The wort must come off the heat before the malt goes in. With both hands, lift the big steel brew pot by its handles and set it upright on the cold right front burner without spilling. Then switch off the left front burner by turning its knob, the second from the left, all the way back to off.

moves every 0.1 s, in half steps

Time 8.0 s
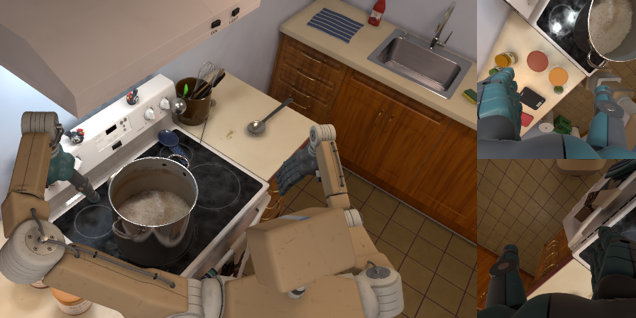C547 R608829532500600500401500489156t500404681i543593684m514593684r486593684l457593684e627789454 L409763441499600500599501510156t500597680i543407683m514407683r486407683l457407683e430702359

R502496496 L505498489t500499500i500501500m500501500r500501500l500501500
R499496497499502502500t500506500i500494500m500494500r500494500l500494500 L506500483501500498500t500494500i500506500m500506500r500506500l500506500
R495496497498508504500t500511500i500489500m500489500r500489500l500489500 L510506480503500495500t500488500i500512500m500512500r500512500l500512500
R487496498496514505500t500511500i500489500m500489500r500489500l500489500 L514514485504498491500t500488500i500512500m500512500r500512500l500512500
R479494501493518505500t500510499i500489500m500489500r500489500l500489500 L519522489505498489500t500490500i500511500m500511500r500511500l500511500e472554502
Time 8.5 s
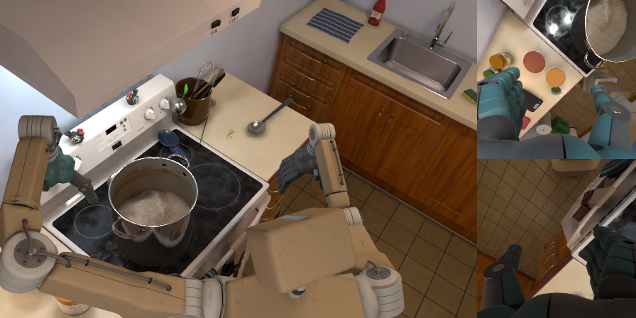C547 R606829532497600497400497497142t500414681i543582684m514582684r486582684l457582684e626787455 L410765441504600503599496511141t500586681i543419684m514419684r486419684l457419684e425710358

R474494503492524507500t500509499i500489500m500489500r500489500l500489500 L525528494504498487500t500490499i500511500m500511500r500511500l500511500e464582509
R470494501491532509500t500510499i500489499m500489499r500489499l500489499 L530534501502498486500t500490500i500511500m500511500r500511500l500511500
R467492500490534511500t500510499i500490499m500490499r500490499l500490499 L533536505501498485500t500490500i500511500m500511500r500511500l500511500
R465490499488534512500t500510500i500489500m500489500r500489500l500489500 L537536507496498485500t500490500i500511500m500511500r500511500l500511500
R464490496489534510500t500511500i500488500m500488500r500488500l500488500 L536534508496496485500t500490500i500511500m500511500r500511500l500511500
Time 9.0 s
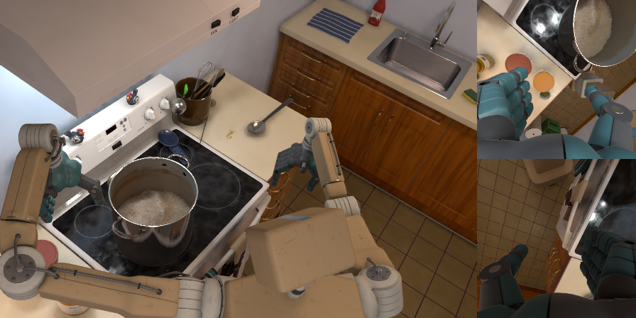C547 R597828533488599490403491523116t500426681i543568683m514568683r486568683l457568683e622779459 L417774444516599503598484513115t500574681i543433684m514433684r486433684l457433684e418731362

R465490494489536510500t500511500i500488500m500488500r500488500l500488500 L532534511496496485500t500490500i500511500m500511500r500511500l500511500
R464488492489536508500t500511500i500488500m500488500r500488500l500488500 L528534507497496488500t500490500i500511500m500511500r500511500l500511500
R464486492489534508500t500511500i500488500m500488500r500488500l500488500 L527534504497496488500t500490500i500511500m500511500r500511500l500511500
R463488489487534509500t500511500i500488500m500488500r500488500l500488500 L524534501499494488500t500490500i500511500m500511500r500511500l500511500
R466488488487534509500t500511500i500488500m500488500r500488500l500488500 L523534502502494487500t500490500i500512500m500512500r500512500l500512500
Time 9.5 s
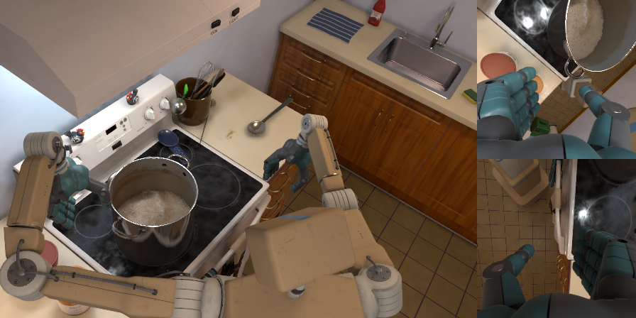C547 R585826532476596484419489558081t500441681i543548684m514548684r486548684l457548684e619773461 L424785448529596502594471519084t500560681i543451684m514451684r486451684l457451684e417745367

R467486486488534507500t500511500i500488500m500488500r500488500l500488500 L523534502503494488500t500490500i500512500m500512500r500512500l500512500
R467486486488534507500t500511500i500488500m500488500r500488500l500488500 L524534501504494487500t500489500i500512500m500512500r500512500l500512500
R464484487486534506500t500512500i500495500m500495500r500495500l500495500 L525532499506492487500t500489500i500506500m500506500r500506500l500506500
R465486485486534506500t500512500i500495500m500495500r500495500l500495500 L525532499508492488500t500489499i500506499m500506499r500506499l500506499
R465484485486534506500t500507500i500499500m500499500r500499500l500499500 L527530500509492486500t500488499
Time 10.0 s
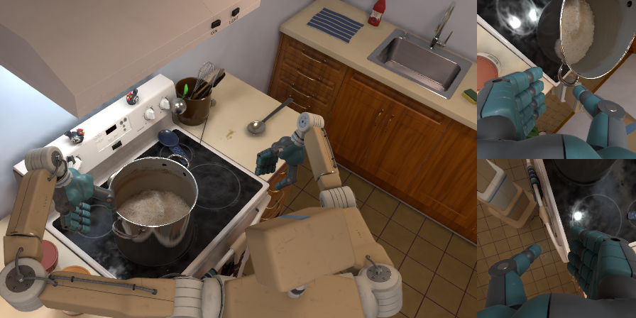C547 R575823531465592481442495581055t500455681i543536684m514536684r486536684l457536684e617771461 L430795450540591508588459523057t500547681i543464684m514464684r486464684l457464684e417747363

R466486483484536506500t500506498i500495499m500495499r500495499l500495499 L527530500510492485500t500497499
R465484485484536506500t500503500i500499500m500499500r500499500l500499500 L527528500510492485500t500490498i500506499m500506499r500506499l500506499
R465488485484534506500t500503500i500499500m500499500r500499500l500499500 L526526497510492485500t500496500i500501500m500501500r500501500l500501500
R465486485484532506500t500512498i500496499m500496499r500496499l500496499 L527522495510490485500t500495500
R463484484484534506500t500502500i500501500m500501500r500501500l500501500 L525522494508490484500t500495499i500501500m500501500r500501500l500501500
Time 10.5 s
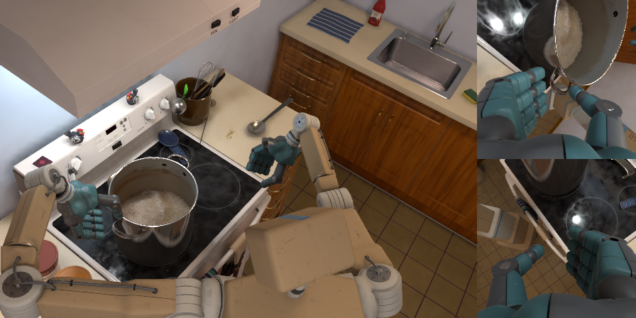C547 R564820528455587480471507595044t500463680i543533683m514533683r486533683l457533683e615772461 L437804452552583518579444526046t500539680i543467683m514467683r486467683l457467683e417746357

R465484485484534506500t500505499i500499500m500499500r500499500l500499500 L521520493508490484500t500487497i500505499m500505499r500505499l500505499
R467486486483532507500t500499501i500502501m500502501r500502501l500502501 L518520491509490482500t500498500i500500501m500500501r500500501l500500501
R464486487483532507500 L517518488509490482500t500502501i500497501m500497501r500497501l500497501
R464488487481534507500i500501500m500501500r500501500l500501500 L515516487509490482500
R464486487481534507500t500499500 L510514483508490484500
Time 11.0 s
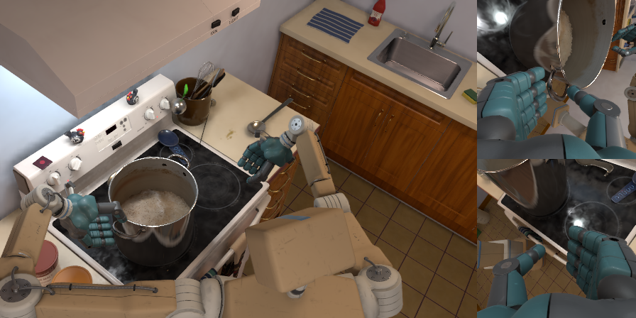C547 R554817526445582482501522597045t500463680i543534684m514534684r486534684l457534684e614777459 L441810451564572529566430528044t500536680i543466684m514466684r486466684l457466684e417746352

R466486488481532507500 L507512481508490484500
R465486490484532506500 L507510481509488482500
R463484489481532507500 L504508482509488482500
R464486487481532507500 L501506479509488482500
R465486490481532507500 L500506478509488482500
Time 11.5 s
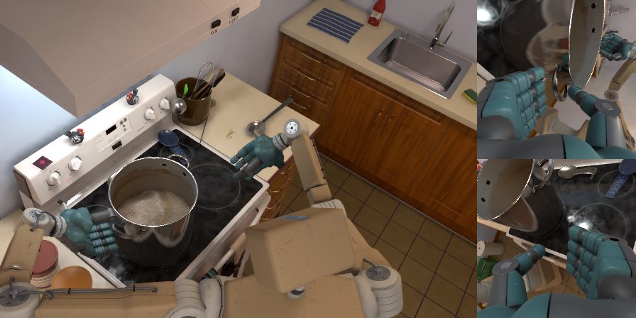C547 R543814524437576486528539588046t500463680i543534683m514534683r486534683l457534683e612782456 L442814448571557541550418528046t500537680i543466684m514466684r486466684l457466684e418745346

R465486490481532507500 L500504478510486483500
R463484489481532507500 L501500480512486484500
R464486487480532506500 L501498480512486484500
R465486490480532506500 L501498479510484483500
R465486490480532506500 L501496480512482484500
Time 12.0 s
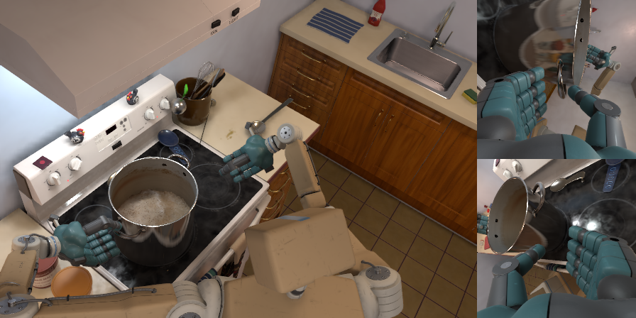C547 R532811523430571493550556567046t500462680i543534683m514534683r486534683l457534683e609787453 L441816445572541557532409525046t500537680i543466684m514466684r486466684l457466684e419745340

R464486492480532508500 L501496480512482484500
R463484489481530507500 L502496481511482486500
R465486490480530506500 L504496482509480486500
R463484489480532506500 L505494480509478486500
R465486490481532507500 L505494480509478486500
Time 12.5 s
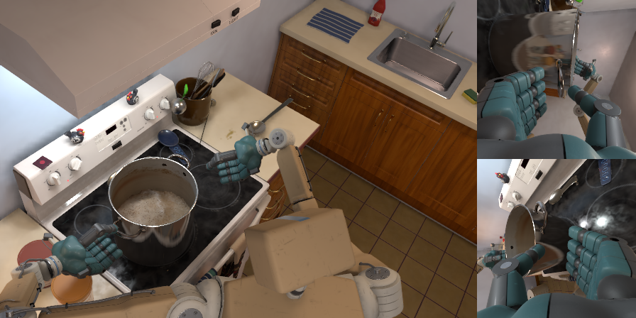C547 R522808521425567501562569537046t500462680i543534683m514534683r486534683l457534683e604792449 L440816442564525573515403520046t500537680i543466684m514466684r486466684l457466684e420745334

R467486491481528507500 L505494480508482488500
R473488491484524506500 L504494482504484491500
R478488491488518503500 L504494487503488495500
R487492496492514503500 L503494490502492496500
R493494497496508503500 L503492493502496496500
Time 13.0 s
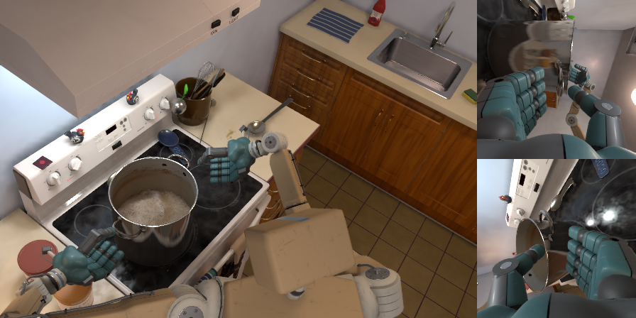C547 R515806520424565507565574518046t500462680i543534683m514534683r486534683l457534683e599795446 L440817439556518581507402517046t500537680i543466684m514466684r486466684l457466684e421745330

R500496496 L505492494501498498500
L504492495
hold
hold
hold
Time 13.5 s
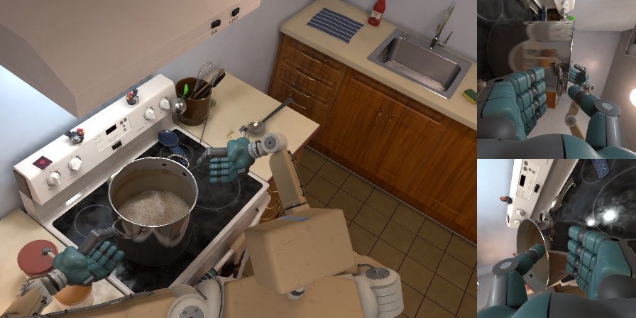C547 R515806520424564507564575517046t500462680i543534683m514534683r486534683l457534683e599795445 L440817439556517581505402517046t500537680i543466684m514466684r486466684l457466684e421745329

hold
R505494494
hold
hold
R504496497
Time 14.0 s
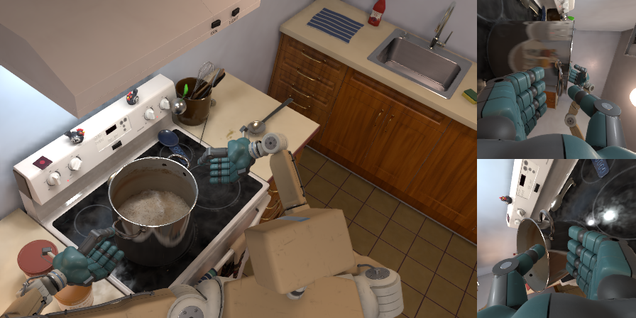C547 R515805519424564507564575517046t500462680i543534683m514534683r486534683l457534683e599796445 L440817439556517581506402517046t500537680i543466684m514466684r486466684l457466684e421745329

hold
Lt500499500i500502500m500502500r500502500l500502500
L507492499t500496500i500505500m500505500r500505500l500505500
L511490505i500505500m500505500r500505500l500505500
L517490515t500496500i500505500m500505500r500505500l500505500
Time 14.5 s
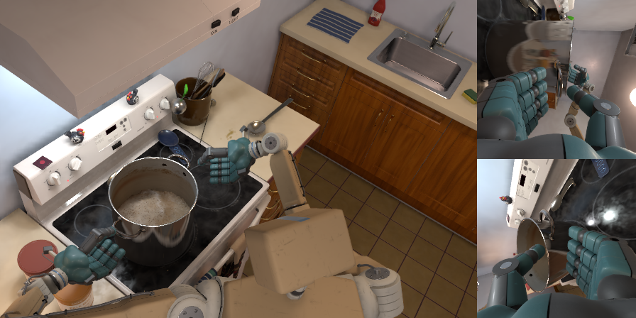C547 R515805519424564507564575517046t500462680i543534683m514534683r486534683l457534683e599795445 L441816440556517581505402517040t500535680i543469684m514469684r486469684l457469684e421745329

L524492525t500496500i500505500m500505500r500505500l500505500
L526494528t500496500i500505500m500505500r500505500l500505500
L525498526t500496500i500505500m500505500r500505500l500505500
L520498519t500496501i500505500m500505500r500505500l500505500
L514496513t500496501i500505500m500505500r500505500l500505500
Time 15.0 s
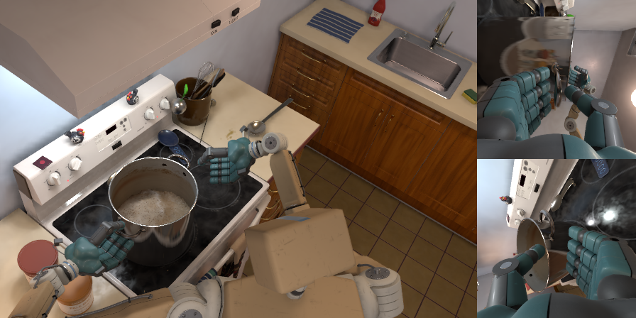C547 R515805519424564507564575517046t500462680i543534683m514534683r486534683l457534683e599795445 L446817447556517581505402517028t500531680i543476684m514476684r486476684l457476684e422755328

L509496504t500496500i500505500m500505500r500505500l500505500
Lt500495500i500505500m500505500r500505500l500505500
L504494495t500494500i500505500m500505500r500505500l500505500
Li500505500m500505500r500505500l500505500
Lt500495500i500505500m500505500r500505500l500505500
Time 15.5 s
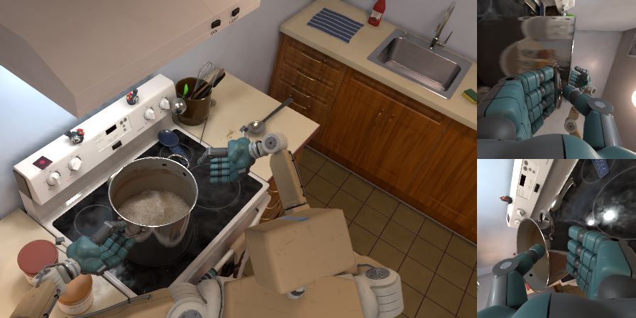C547 R515805519424564507564575517046t500462680i543534683m514534683r486534683l457534683e599796445 L447817449556517581506402517014t500524681i543484684m514484684r486484684l457484684e422756328

Lt500495500i500505500m500505500r500505500l500505500
Lt500495500i500505500m500505500r500505500l500505500
Lt500495500i500506500m500506500r500506500l500499500
L504492497t500495500l500499500
Lt500498500
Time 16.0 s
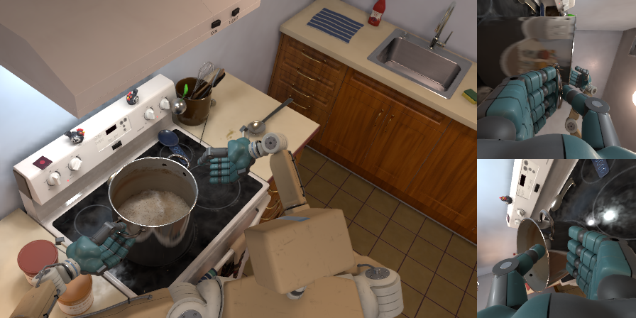C547 R515805519424564507564575517046t500462680i543534683m514534683r486534683l457534683e599796445 L447817449556518581506402517005t500519681i543488684m514488684r486488684l457488684e422756328

Lt500496498i500503498m500503498r500503498l500503498
Lt500491496i500505497m500505497r500505497l500506497
L501492498t500486494i500507497m500507497r500507497l500508497
L496494498500500500500t500488494
L488498501501502498500
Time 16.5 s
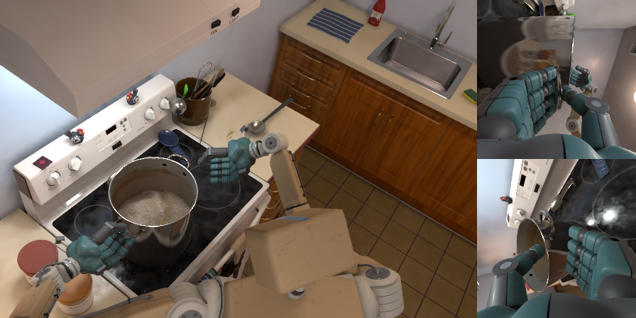C547 R515805519424564507564575517046t500462680i543534683m514534683r486534683l457534683e599795445 L447817449557518580508402516001t500516679i543490683m514490683r486490683l457490684e422757328

L477502507501504498500
L464504514499506497500
L454504518498508499500t500489496
L445502522500510500500
L441502529502512501500
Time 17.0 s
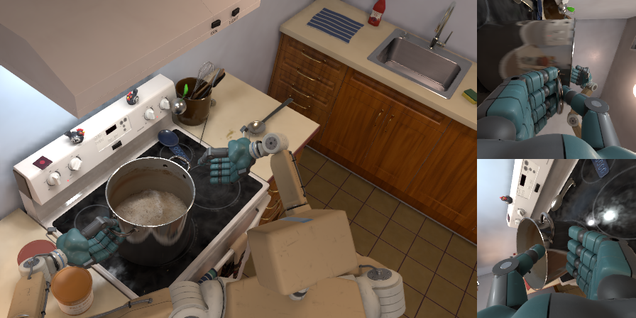C547 R515805519424564507564575517046t500462680i543534683m514534683r486534683l457534683e599795445 L438818453564517575509401514000t500515679i543492683m514492683r486492683l457492683e423770333

L442502537502512501500
L446502543501512503500
L453500542501512503500i500504498m500504498r500504498
L459498540503512504500
L467496537504510502500
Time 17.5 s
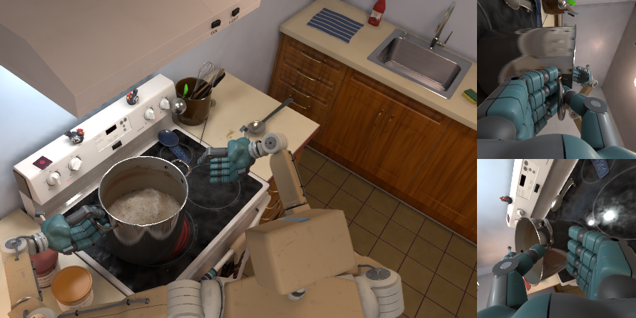C547 R515805519424564507564575517046t500462680i543534683m514534683r486534683l457534683e599795445 L426819463573518566513402512000t500514678i543493682m514493682r486493682l457493682e425784352

L475494533502508501500
L483494525502506501500
L491494518
hold
hold
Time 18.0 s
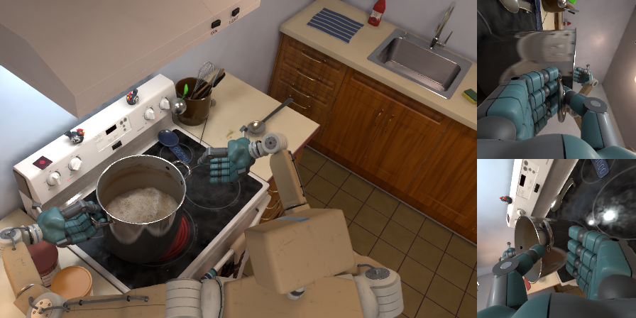C547 R515805520424564507564575517046t500462680i543534683m514534683r486534683l457534683e599795445 L422819467576518563514402512000t500513678i543493682m514493682r486493682l457493682e426787364

hold
Lt500493497m500505498
Rt500501500i500499500m500499500r500499500l500499500 Lt500492497
R499498497t500505500i500495500m500495500r500495500l500495500 L504492500t500485493i500507497m500509496r500507497l500507497
R493500497 Lt500482491i500508496m500510495r500508496l500508496
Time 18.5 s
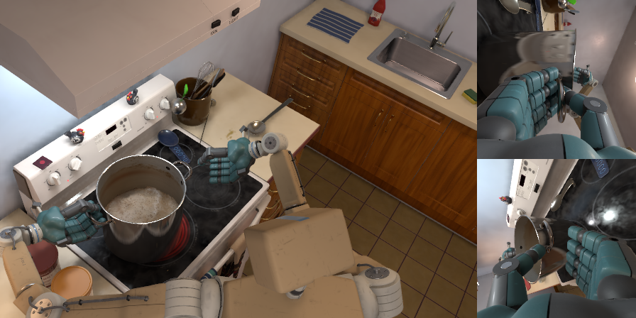C547 R515806520424564507564575517044t500463680i543533683m514533683r486533683l457533683e599796445 L422819467575518563514402512000t500512678i543493682m514493682r486493682l457493682e426787363

R482506496500498500500i500495500m500495500r500495500l500495500 L504490500i500509496m500511495r500509496l500509496
R472512498500496500500t500505500i500495500m500495500r500495500l500495500 L504488500504502500500
R463518498500494500500i500495500m500495500r500495500l500495500 L504486497504502500500
R456520499500494500500t500504500i500495500m500495500r500495500l500495500 L505484498t500484493
R459522498500496500500t500504500i500495500m500495500r500495500l500495500 L505482498
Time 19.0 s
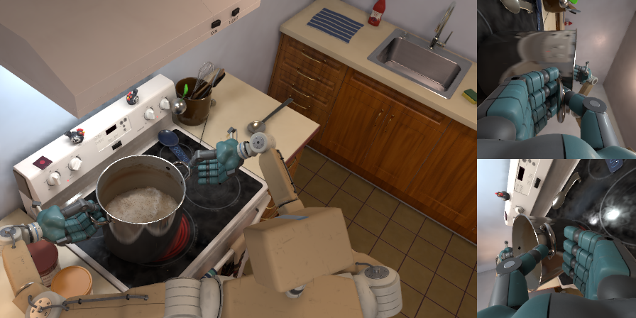C547 R504811520424564503564575519029t500470680i543525683m514525683r486525683l457525683e594791446 L422819468576519562514402513000t500510677i543493682m514493682r486493682l457493682e426787363

R467518495502496501500t500504500i500495500m500495500r500495500l500495500 Lt500485493m500511495
R473516496t500504500i500495500m500495500r500495500l500495500 L506482496
R478514496t500504500i500495500m500495500r500495500l500495500 Lm500512495
R484512497t500504500i500495500m500495500r500495500l500495500 L504482500
R488508497t500504500i500495500m500495500r500495500l500495500 L502484501m500513494l500510496
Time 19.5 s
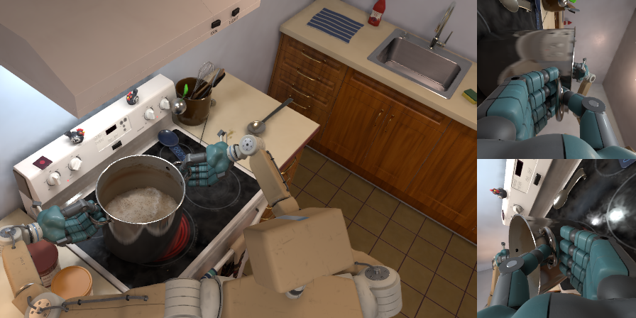C547 R497816520423564502563575521017t500475680i543517683m514517683r486517683l457517683e590787446 L422818467576519562514402513000t500508677i543493682m514493682r486493682l457493682e426787363

R495502497t500504500i500495500m500495500r500495500l500495500 Lm500514494
R501498494t500504500i500495500m500495500r500495500l500495500 L503484499
R503494493500500500500t500504500i500495500m500495500r500495500l500495500 Lt500488494
R505492494t500504500i500495500m500495500r500495500l500495500 L504482500
R505490494t500504500i500495500m500495500r500495500l500495500 L504480500l500511496
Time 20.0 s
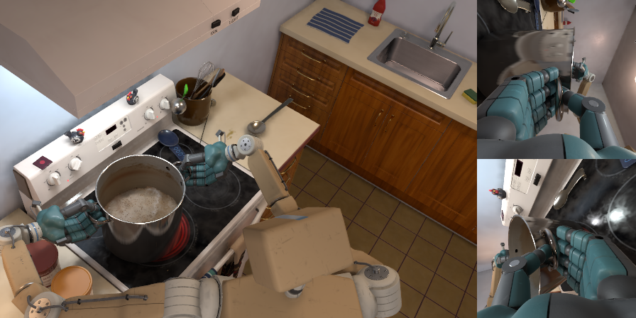C547 R496817521424564502563575520006t500479680i543511683m514511683r486511683l457511683e589787447 L422818467576518562514402512000t500508677i543493682m514493682r486493682l457493682e425787363

R505488494t500504500 L505476498i500510496r500510496
R505482494t500504500m500501500 L505470498t500485491m500510496l500510496
R505472494t500504501m500501500 L505462498t500485492i500510496r500510496
R505460494t500505498i500496498m500495498r500496498l500495498 L507450499
R505448494t500514494i500490496m500490496r500490496l500490496 L510442498
